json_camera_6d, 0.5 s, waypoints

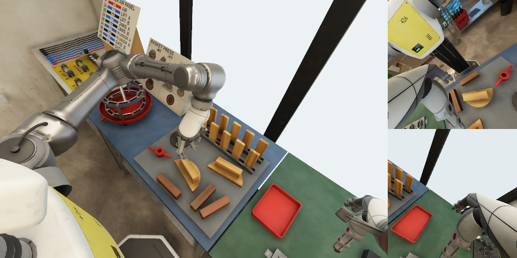R 363 228 447, -3 64 77, 71 -52 47, 104, tips 9 -10 133, 25 112 135, 7 113 135, -11 113 131. L -3 42 644, 18 54 82, 60 -72 34, 104, tips 9 10 133, 26 -112 135, 7 -113 135, -11 -43 71. Base. Camera 782, 3 -64 -77
{"right": {"position": [0.363, 0.228, 0.447], "rotation": [-0.699, -0.564, 0.440, 0.714, -0.521, 0.468], "gripper": 0.104, "thumb": [0.009, -0.010, 0.133], "index": [0.025, 0.112, 0.135], "middle": [0.007, 0.113, 0.135], "ring": [-0.011, 0.113, 0.131]}, "left": {"position": [-0.003, 0.042, 0.644], "rotation": [-0.778, -0.435, 0.453, 0.603, -0.720, 0.344], "gripper": 0.104, "thumb": [0.009, 0.010, 0.133], "index": [0.026, -0.112, 0.135], "middle": [0.007, -0.113, 0.135], "ring": [-0.011, -0.043, 0.071]}, "base": [0.000, 0.000, 0.000]}

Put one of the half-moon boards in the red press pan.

{"right": {"position": [0.362, 0.228, 0.447], "rotation": [-0.699, -0.564, 0.438, 0.714, -0.522, 0.467], "gripper": 0.104, "thumb": [0.009, -0.010, 0.133], "index": [0.025, 0.112, 0.135], "middle": [0.007, 0.113, 0.135], "ring": [-0.011, 0.113, 0.131]}, "left": {"position": [0.000, 0.059, 0.627], "rotation": [-0.576, -0.628, 0.523, 0.803, -0.553, 0.221], "gripper": 0.104, "thumb": [0.009, 0.010, 0.133], "index": [0.026, -0.112, 0.135], "middle": [0.007, -0.113, 0.135], "ring": [-0.011, -0.043, 0.072]}, "base": [0.000, 0.000, 0.000]}
